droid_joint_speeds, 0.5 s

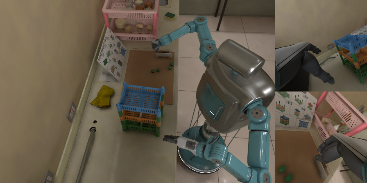R joints 95 117 -99 126 43 -87 96, 238 -624 191, 1 -8 -100, 11 -99 8, 14, tips 15 32 125, 21 61 126, 4 61 126. L joints 57 56 -22 113 88 -65 17, 483 201 395, 18 -51 -84, -79 44 -43, 96, tips 16 13 123, 21 -104 125, 4 -107 125. Torso joints 415. Base. Camera 749 546 1418, -16 -56 -81, -93 35 -6

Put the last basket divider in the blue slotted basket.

[-0.02, 0.10, -0.24, -0.28, 0.04, 0.01, 0.41, 0.85, 0.000, 0.000, 0.000, 0.000, 0.000, 0.000, 0.000, 0.000, 0.000, 0.00, 0.00, 0.00, 0.00, 0.00, 0.00, 0.00, 0.00, 0.000, 0.000, 0.000, 0.000, 0.000, 0.000, 0.000, 0.000, 0.000, 0.001, 0.000, 0.000, 0.000]
